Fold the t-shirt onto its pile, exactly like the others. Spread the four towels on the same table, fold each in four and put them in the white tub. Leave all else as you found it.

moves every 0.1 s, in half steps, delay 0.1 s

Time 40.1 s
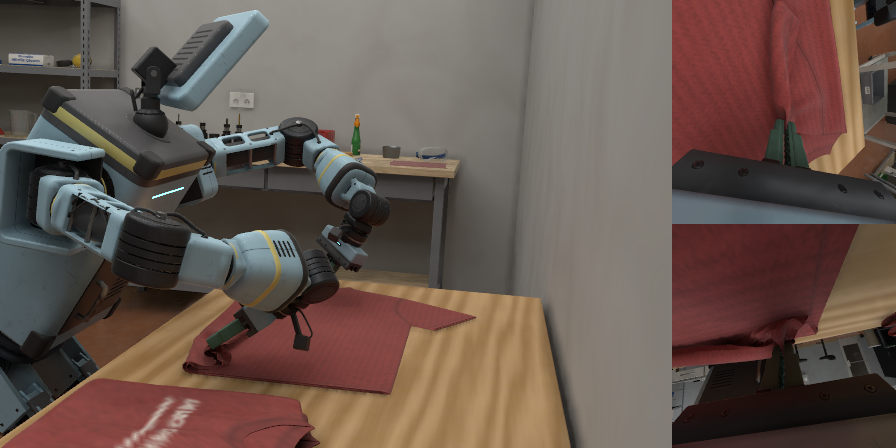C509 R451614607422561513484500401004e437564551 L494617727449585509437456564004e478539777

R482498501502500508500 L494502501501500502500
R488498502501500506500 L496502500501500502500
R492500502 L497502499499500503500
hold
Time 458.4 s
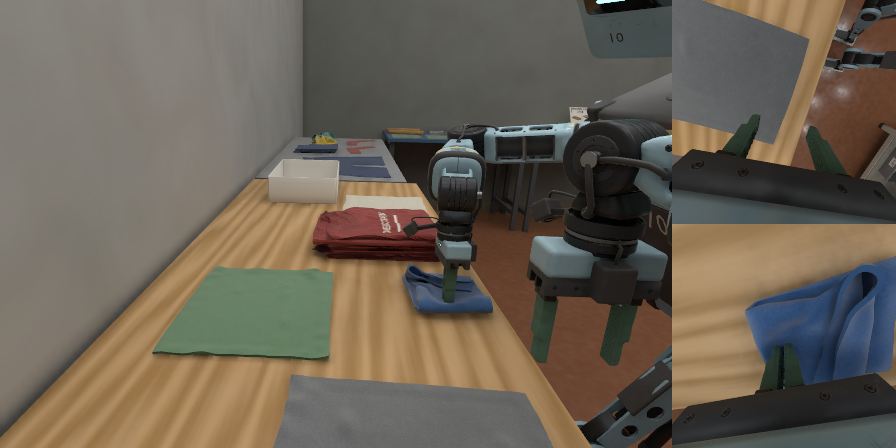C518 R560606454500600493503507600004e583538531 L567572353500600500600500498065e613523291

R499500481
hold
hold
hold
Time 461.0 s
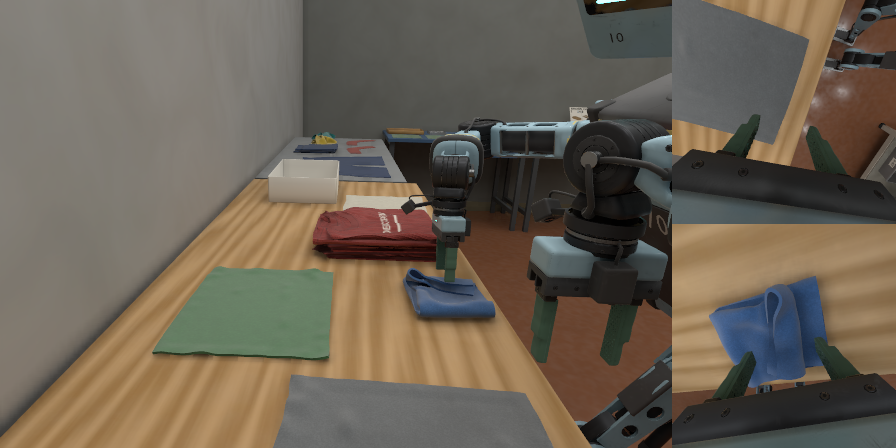C518 R561599470500599487502513599082e594535546 L567572353500600500600500498065e613523291

R500536500e499510496
R500534500
R500526500
R500516500
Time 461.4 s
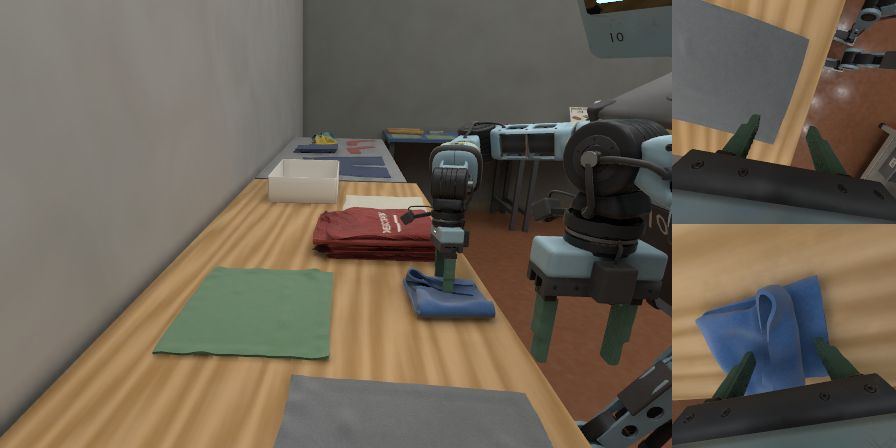C518 R561605470500599487503513599082e594538546 L567572353500600500600500498065e613523291

R500504500
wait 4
R500502500
hold
hold
R500502500
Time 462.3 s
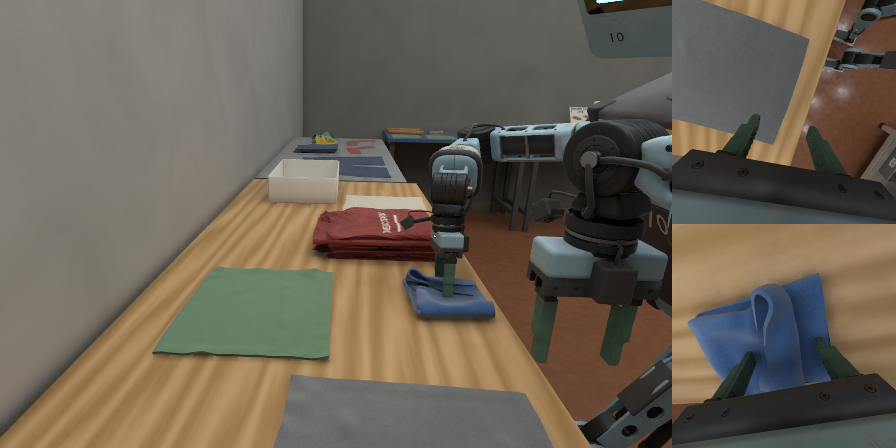C518 R561607470500599487502513599082e594539546 L567572353500600500600500498065e613523291

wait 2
R501502496502500499512
R500504494
R499504492504500499500
R501504496
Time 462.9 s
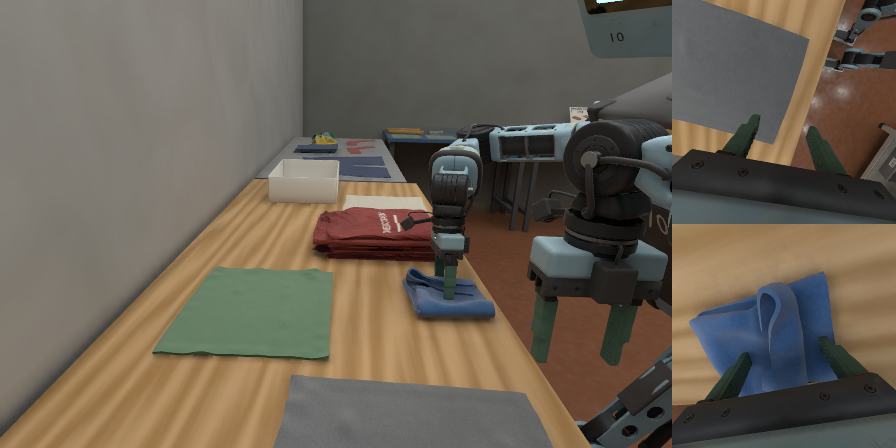C518 R561608469500599488502512599094e593539544 L567572353500600500600500498065e613523291

hold
R499502498
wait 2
R500502494501500502513
R500502489
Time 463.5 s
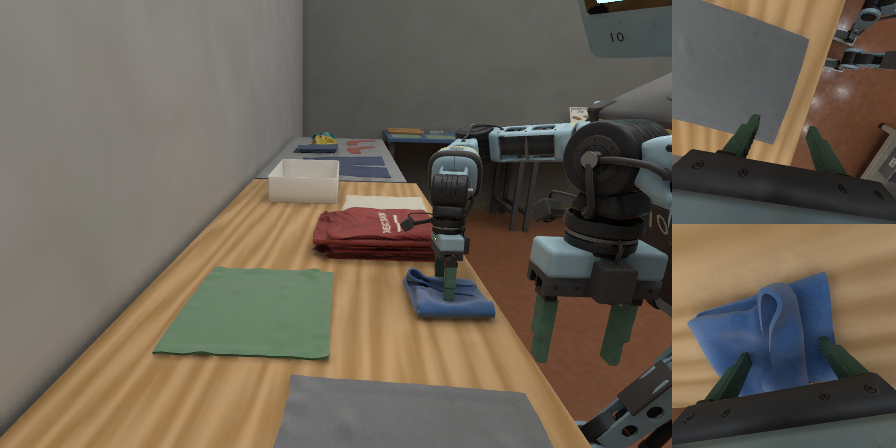C518 R561608469501599490503510599094e592539543 L567572353500600500600500498065e613523291

R500502489
R500502494500500500500
hold
R499502496
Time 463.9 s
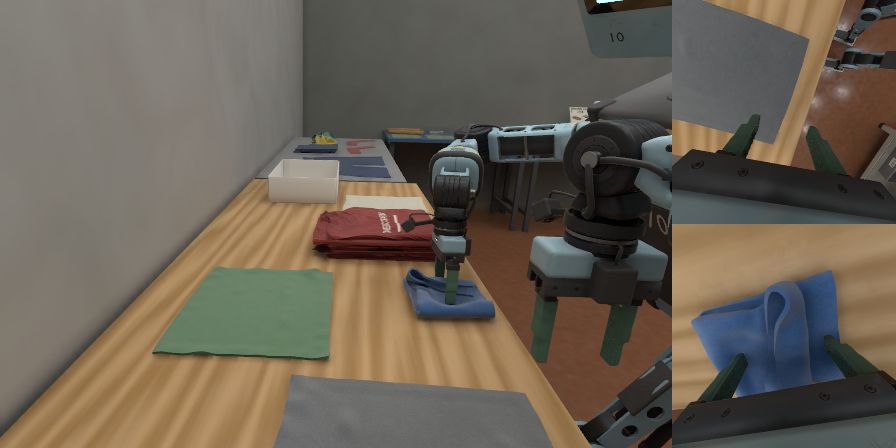C518 R561608467500600491503509600107e590539542 L567572353500600500600500498065e613523291

hold
hold
hold
R499492498501498502500
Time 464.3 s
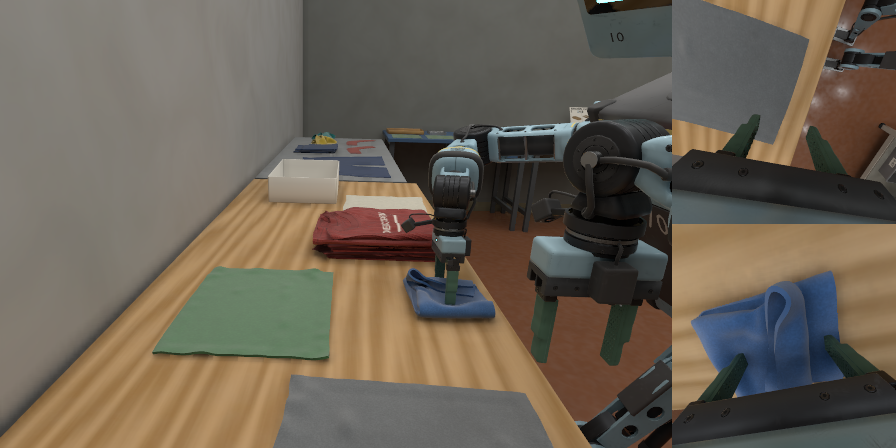C518 R561608467500600491503509600107e590539541 L567572353500600500600500498065e613523291

R499482498
R499474498502500499500
R501468497504500499500
R501464491504500501500
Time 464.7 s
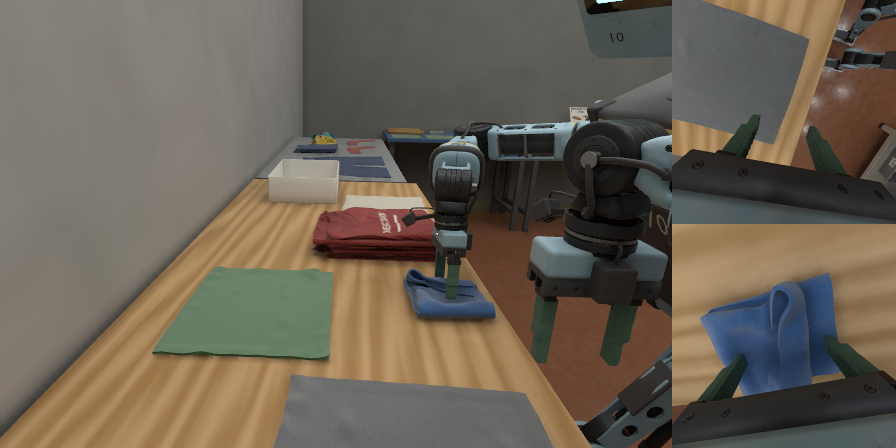C518 R561603466500600493502507600107e590537541 L567572353500600500600500498065e613523291

R500466487504500501500
R500476487
R498484488502500499500
R500492494
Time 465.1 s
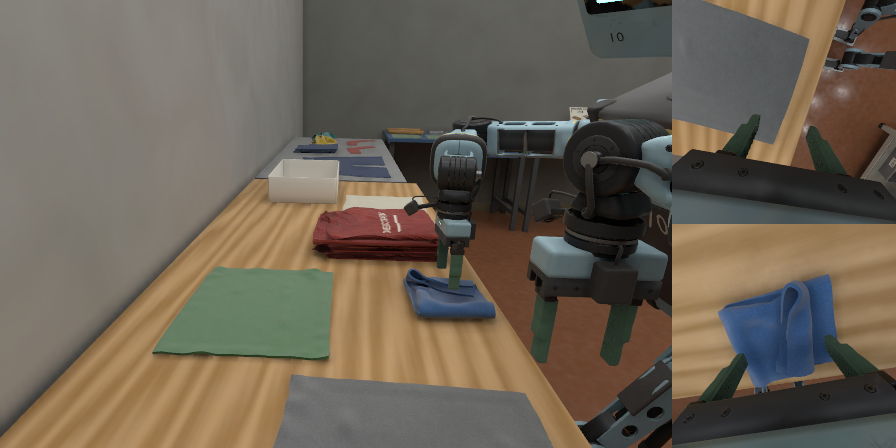C518 R561597464499600496502504600107e588534538 L567572353500600500600500498065e613523291

hold
hold
hold
R499502492502500499460
R499502481504500501460
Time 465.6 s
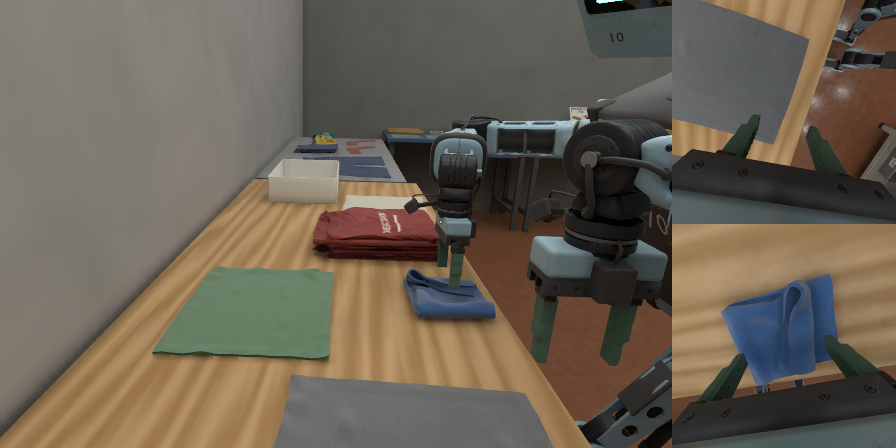C518 R561596463500600496502504600107e587533538 L567572353500600500600500498065e613523291

R499502475504500501460
R501502472506500500460
R501506474508500499460
R500510477508500499460
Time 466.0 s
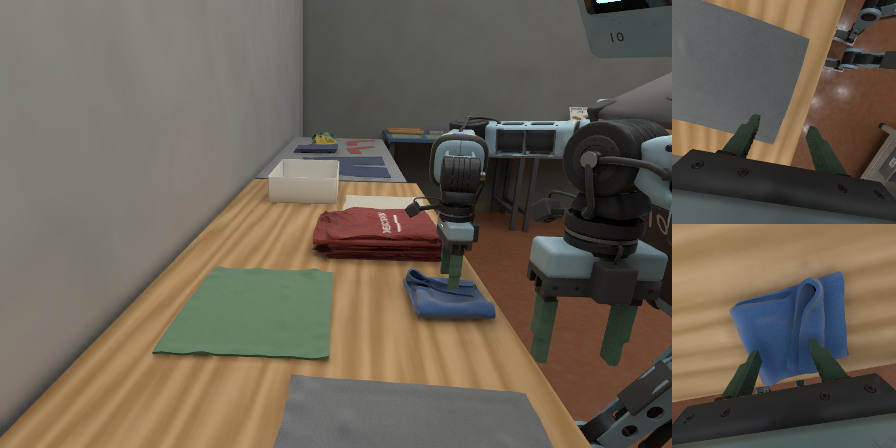C518 R561597458500600500502500600058e583533532 L567572353500600500600500498065e613523291

R499520481508500499463
R500530487509500501500
R501532496
R500528500
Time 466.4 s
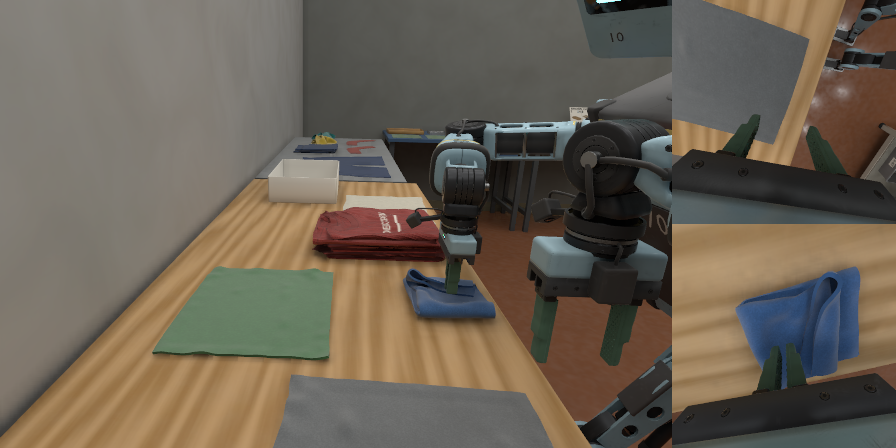C518 R561601454500600507502493600004e580535524 L567572353500600500600500498065e613523291

R500522500500500500500e499504496
R500518500
hold
hold
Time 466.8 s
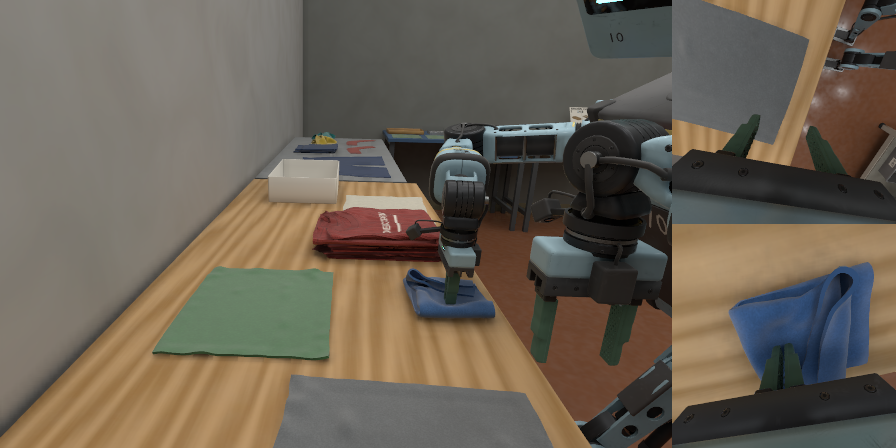C518 R560606454500600507502493600004e579537523 L567572353500600500600500498065e613523291

hold
R500502500
hold
hold
R500502500
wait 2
R500500511502500499522
R501500519504500501500
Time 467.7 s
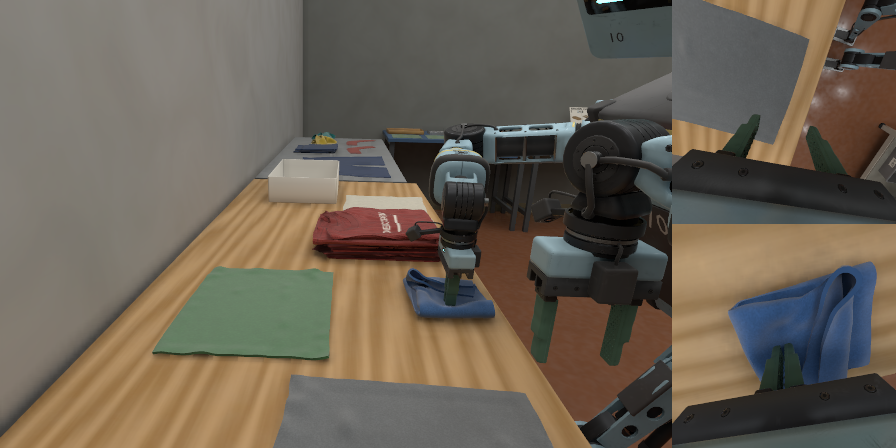C518 R561607454500600507502493600004e579537523 L567572353500600500600500498065e613523291

R501500515504500501500
hold
hold
hold
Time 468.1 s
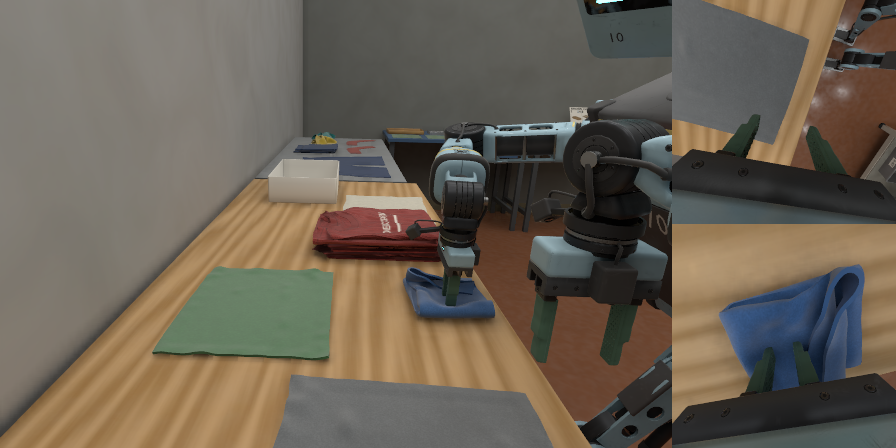C518 R561607457500600509502491600026e580537524 L567572353500600500600500498065e613523291

hold
hold
R500500513499500498526
R500500523
R501500519
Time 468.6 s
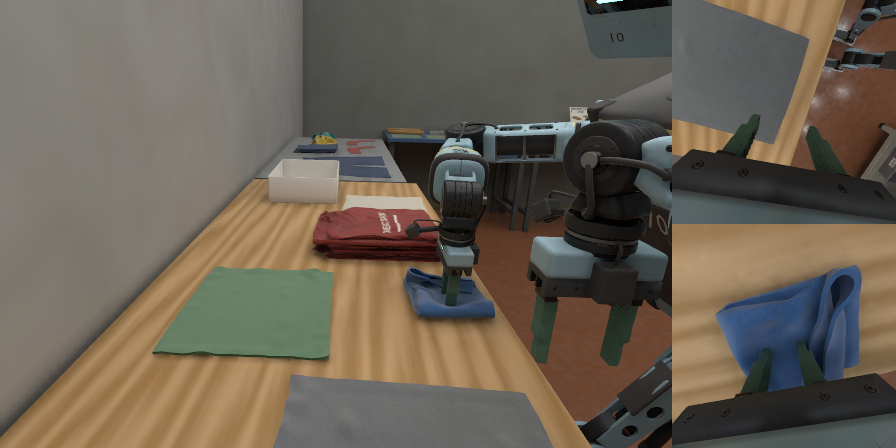C518 R561606458501600509502491600041e580537525 L567572353500600500600500498065e613523291

hold
R498502501
hold
hold
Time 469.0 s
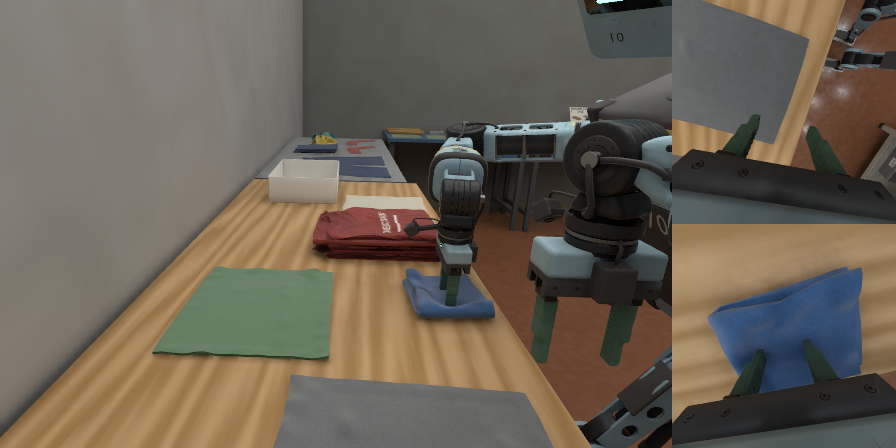C518 R561606460501600509502491600052e581536527 L567572353500600500600500498065e613523291

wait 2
R500500513498502501528
R501500525496502501500
R501500519
R500500506
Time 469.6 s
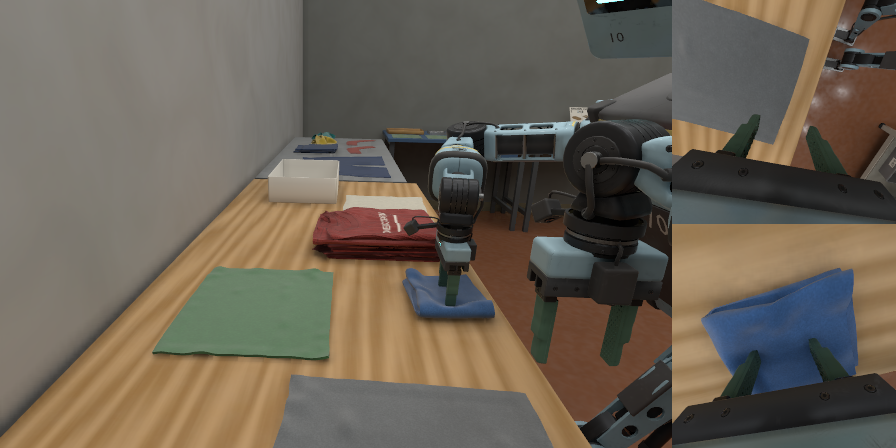C518 R561606463500600508503492600075e583536531 L567572353500600500600500498065e613523291

hold
hold
hold
hold
R498500513500500500529
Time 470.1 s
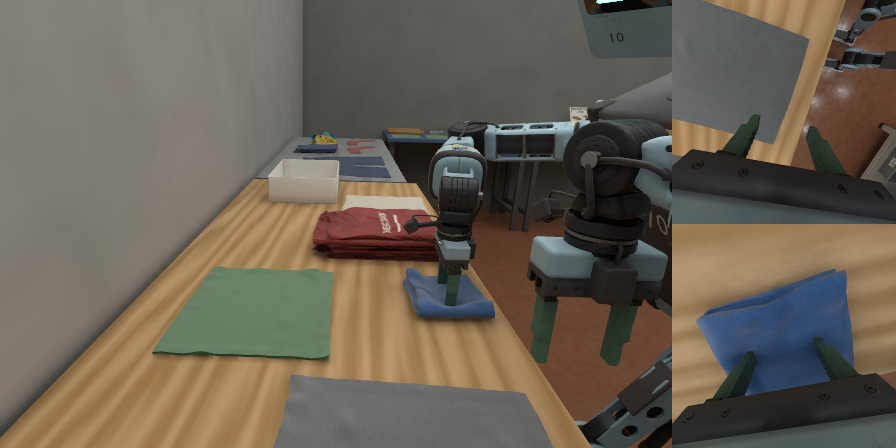C518 R561606463500600507503493600080e583536532 L567572353500600500600500498065e613523291

R499500526
R501500519
R500502506
hold
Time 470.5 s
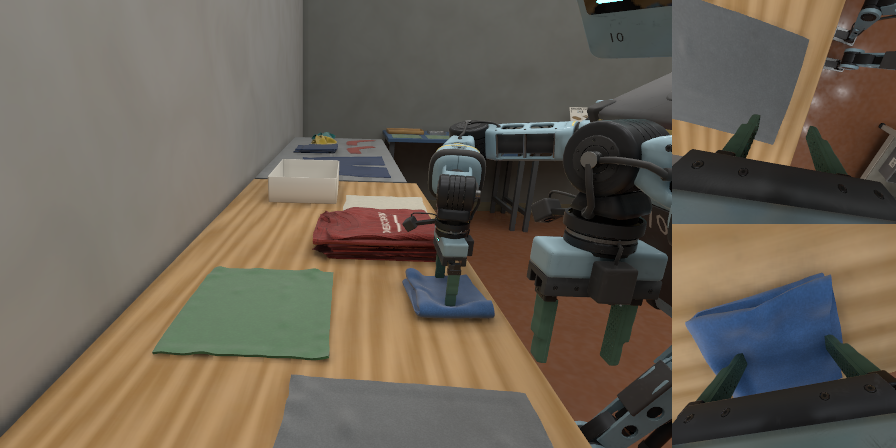C518 R561606467500600507503493600109e585536535 L567572353500600500600500498065e613523291

R500502500500500500500
hold
hold
R500480500500502500500 L495500510
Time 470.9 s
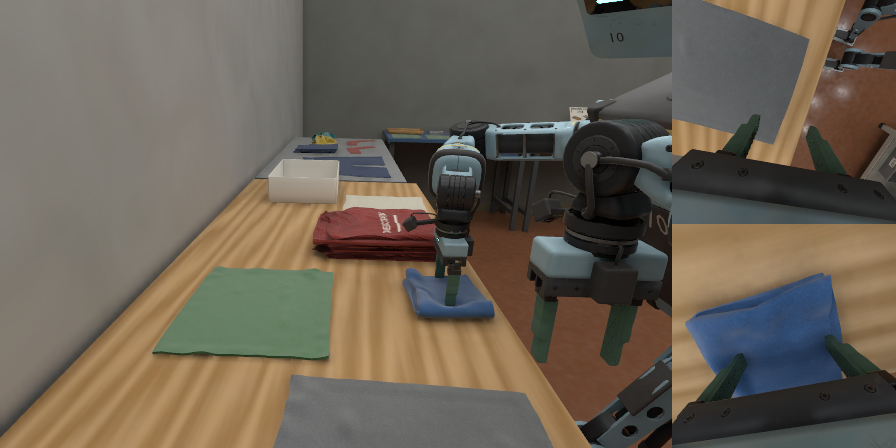C518 R561606467500600507503493600109e585536535 L567572353500600500600500498065e613523291

R500460500500506500500 L490500521
R498452501498512501500 L486500531
R498456501498518501500 L480500539
R494462502498526501500 L474502546
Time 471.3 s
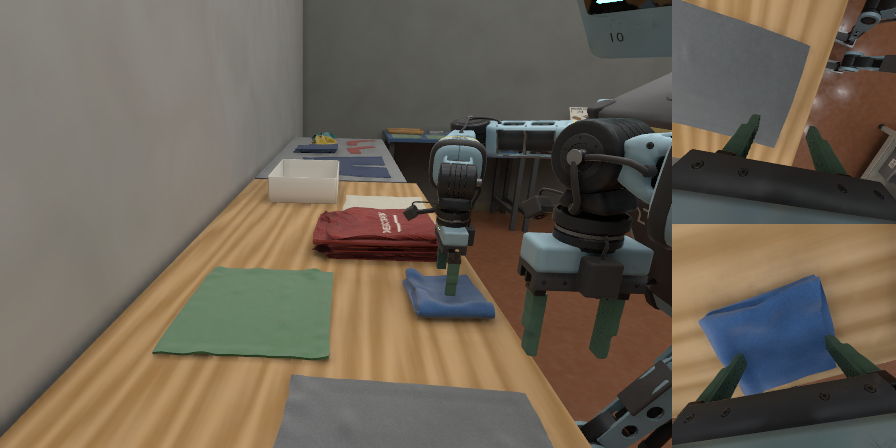C518 R561599467500600506508494600109e586533536 L565572357500600500600500498065e609523294

R491470503498532501500 L474504546
R492484503498522501500 L483502530
hold
hold
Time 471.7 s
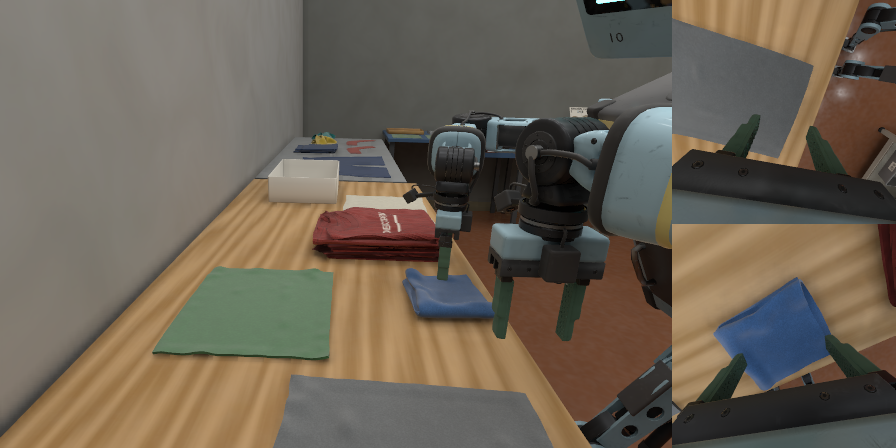C518 R559593468500600504527496596109e586530537 L560573366500600500600500498065e600523300

hold
R491490503500514500460 L487504522500500500488
R481482507498532501460e501486502 L471508544
R476480511496538501460 L466512553e457496539
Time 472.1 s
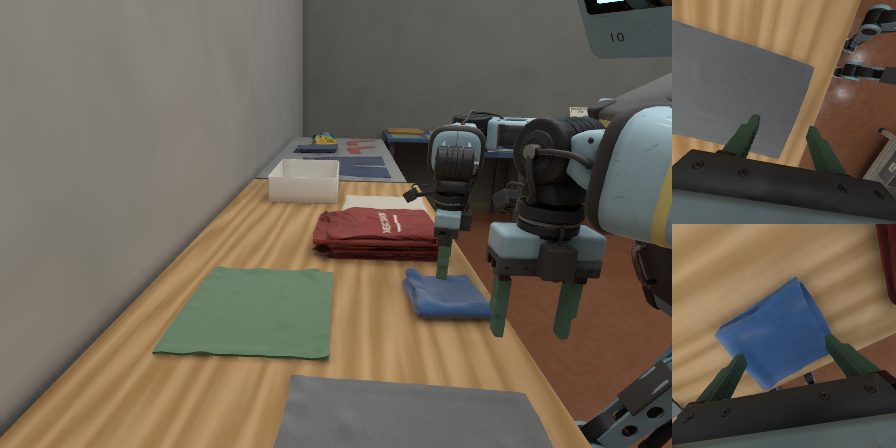C518 R559592468500600504531496595107e586530537 L559573368500600500600500498064e598523301

R476484511498536501461 L468512552
R476484509498536501500 L469510550
R476488509498538501500 L470514547
R474486510498538501500 L471510543
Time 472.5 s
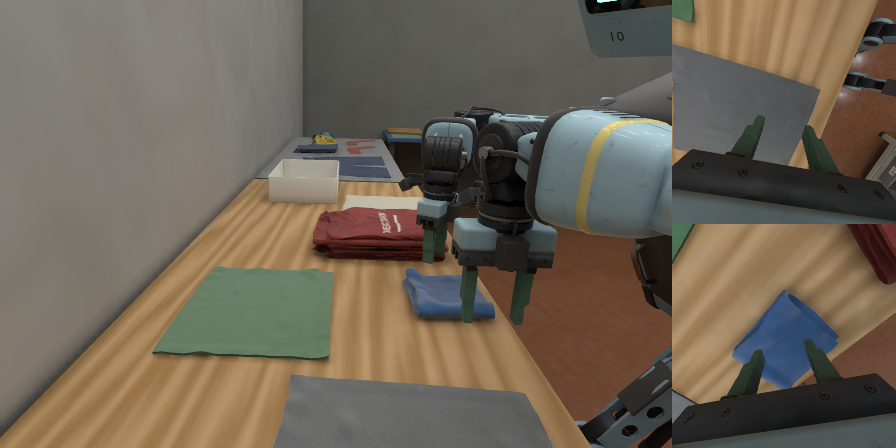C518 R554588470501600502557498582053e587528538 L552575379500600500600500498053e589523311

R476488509498536501500 L473508542
R479488508498536501500 L476508541
R480488509501538502500 L476508539
R480490509501536502500 L477508536
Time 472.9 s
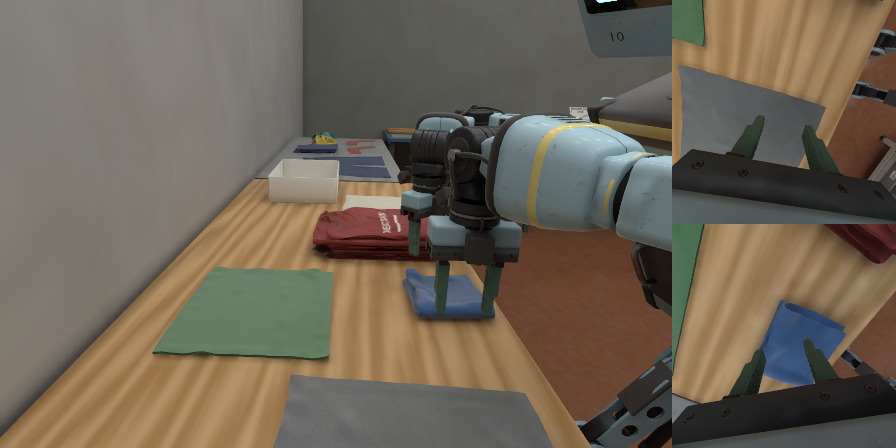C518 R548585472501600500578499563053e587527538 L546578389500600500600500498053e582524320

R479490508500536500500 L479508535e482498532
R479490508500538500500 L479508535e483494534
R479492508500536500500 L478508533
R479492508500536500500 L479508531
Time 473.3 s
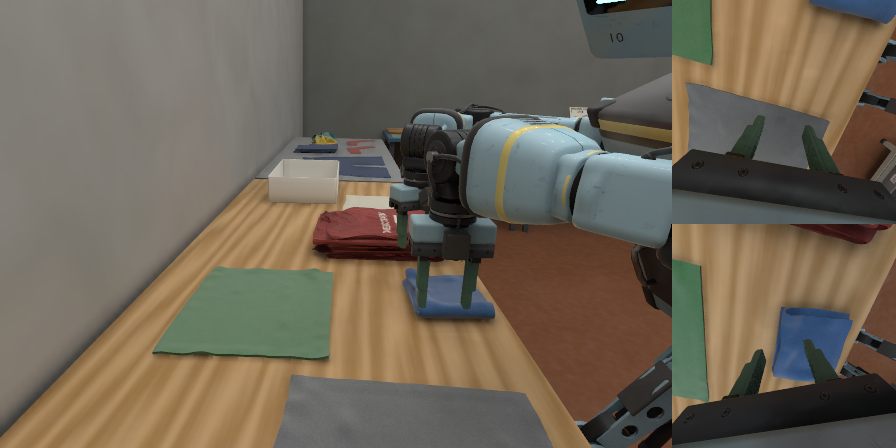C518 R544583474500600500593500538053e587526538 L541580397500600500600500498053e577524329

R482494509500536500500 L483510530
R482494509500534500500 L484506527
R483496506500530500500 L487506522
R487498505500522500500 L489504517
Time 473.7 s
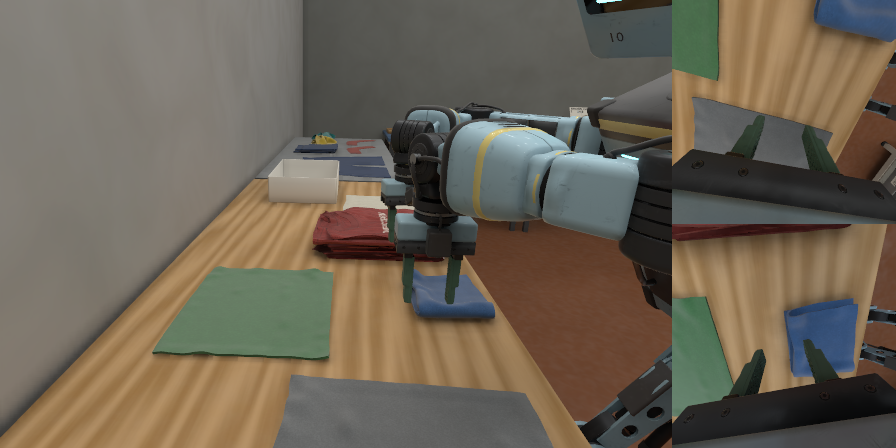C518 R539581476500600500599500511053e586526537 L537581404500600500600500498053e574525336

R491500503500516500500 L491504512
R494500502
R498500501501502502500
hold
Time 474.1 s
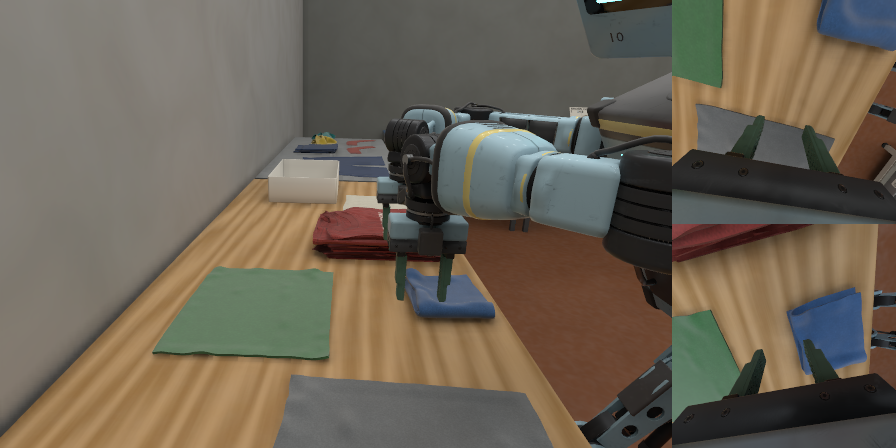C518 R537581476501600500600499498053e586526536 L536582407500600500600500498053e573525339

L500500500
R501502502 L500502500
R501514502499500498500e498526501 L501514502e497548499
R502532499e494564500 L503532501e496598499
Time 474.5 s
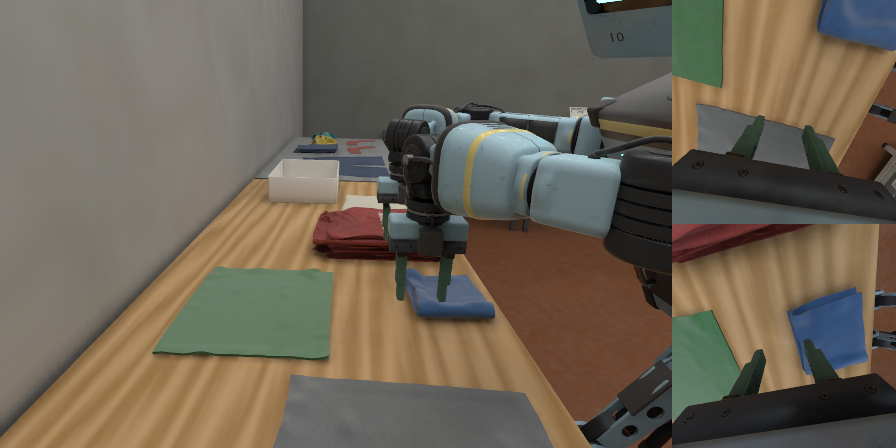C518 R537581477500600500600500498053e586526536 L536582407500600500600500498053e573525339

R502546499501500497500e494588500 L499548498e495618504
R500544500e494584500 L497544499500500500500e498610507
R500540500e496576499 L500538500e498598511
R500528500501500502500e496566499 L500528500e498584513
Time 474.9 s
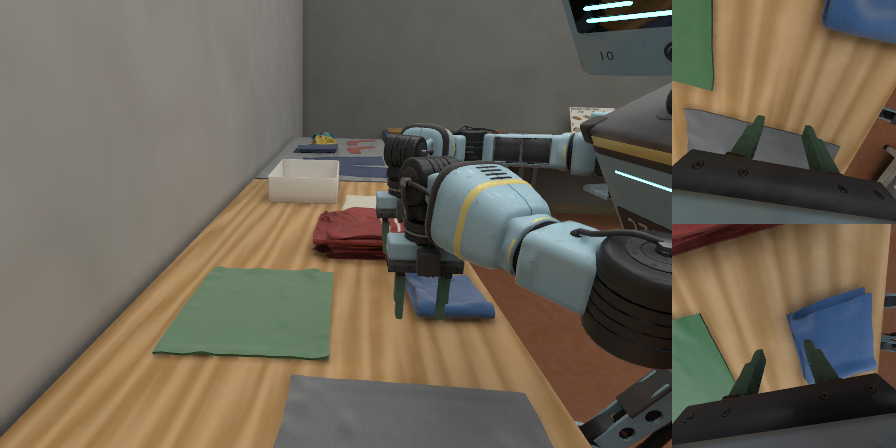C518 R537590477501600500600499498053e585542537 L536591406501600500600499498053e573549340

R497510499e497544497 Le501560515
Re499518496 L500500500501500502500
R500498500
R503502501500500500500
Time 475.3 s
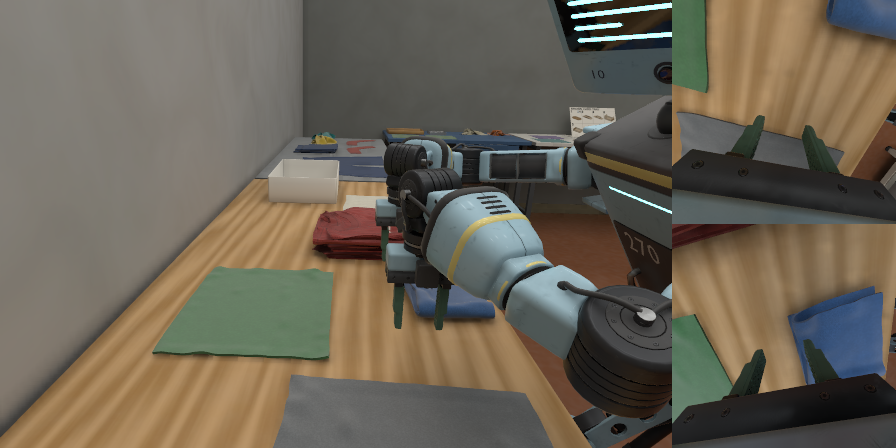C518 R537593476500600500600500498053e584552536 L536594406500600501600500498053e573561342

R500502500
hold
B506499500
B519496500
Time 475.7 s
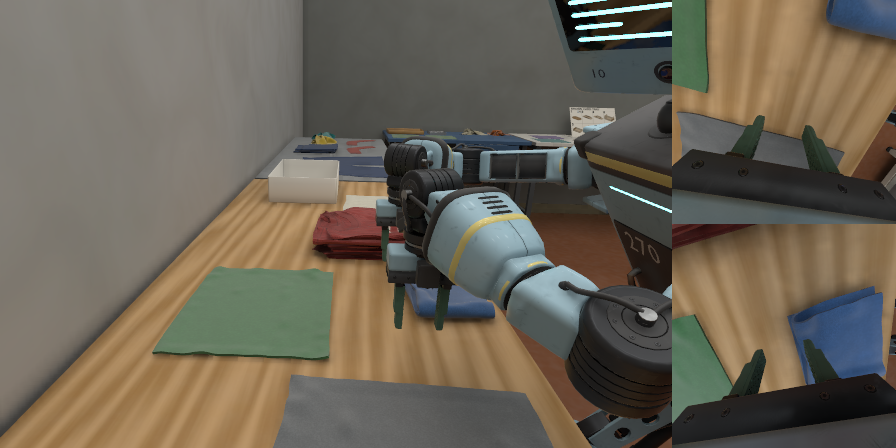C518 R537593477500600500600500498053e584552536 L536595406500600501600500498053e573561342

B533493500
B545491500
B553490500
B555490500
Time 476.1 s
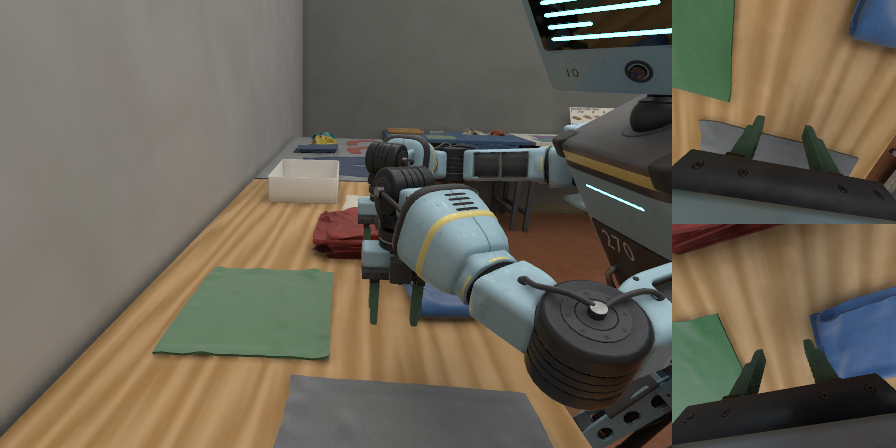C518 R524593479500600500600500498053e571552539 L523594409500600501600500498053e560561345

B553490500
B545491500
B534493500
B519496500
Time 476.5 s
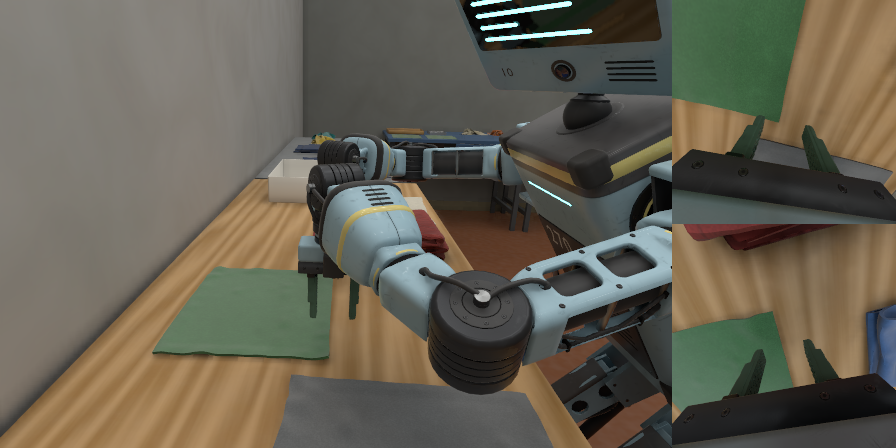C518 R501594484501600500600499498053e548552544 L499595414500600501600500498053e537561350

hold
hold
hold
hold
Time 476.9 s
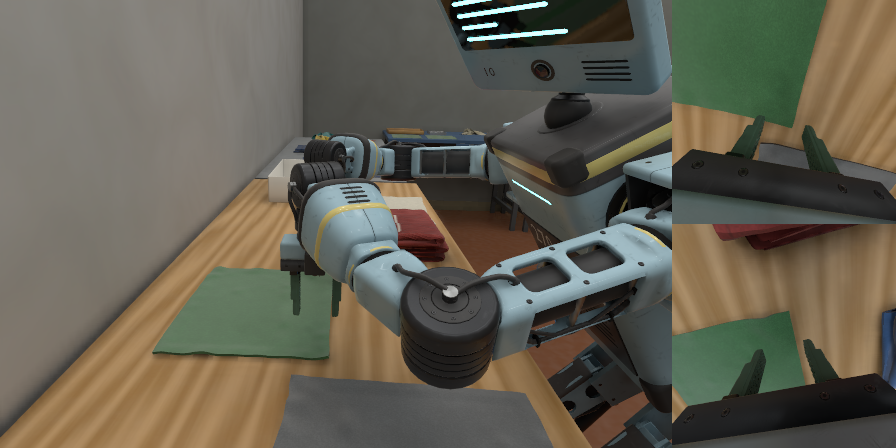C518 R497593485500600500600500498053e543552545 L495594416500600501600500498053e532561351

hold
hold
L500500500
hold
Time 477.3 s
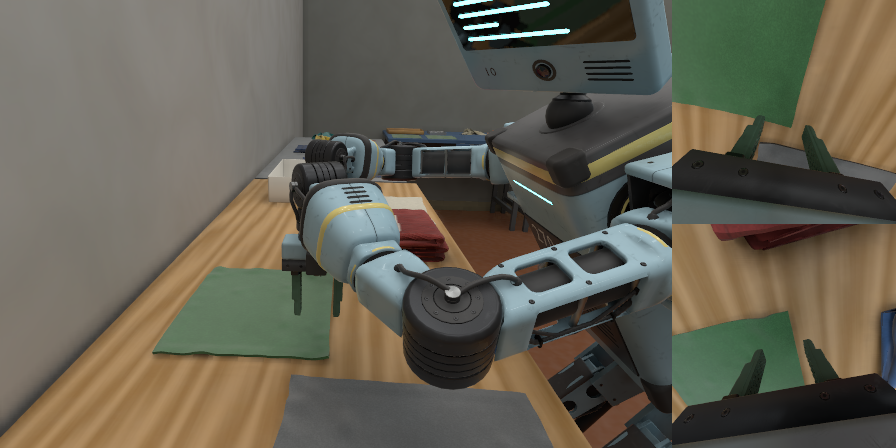C518 R497593485500600500600500498053e544552545 L495595416500600501600500498053e532561351

hold
hold
R496508499 L496508499
R492518501 L493518498e499494496
